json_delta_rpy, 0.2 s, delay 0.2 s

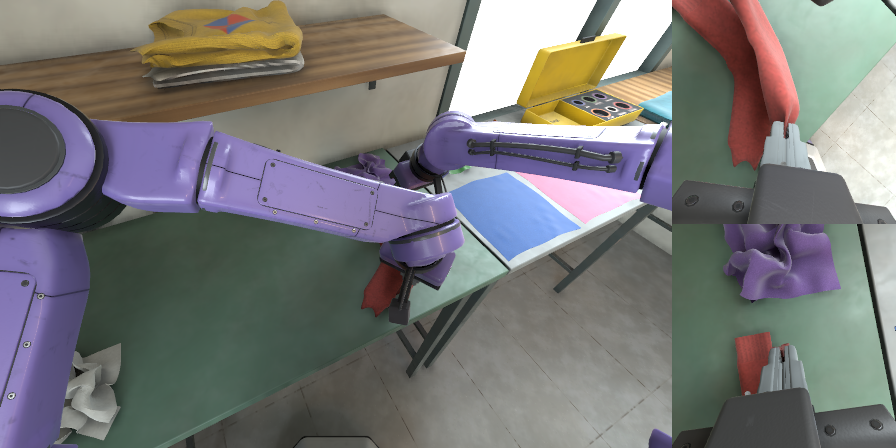R 619 -142 76, 40 19 -90, 43 -90 0, 4. L 408 -134 77, 29 -18 -94, -54 -84 0, 4. Base. Head 0 48. Camera 129 0 519, 67 0 -74, 0 -100 0

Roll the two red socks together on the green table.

{"right": {"position": {"x": 0.5, "y": 13.1, "z": -12.5}, "rotation": {"roll": -0.7, "pitch": 1.8, "yaw": -0.1}, "grip": 0.05}, "left": {"position": {"x": 0.1, "y": 13.6, "z": -12.6}}}
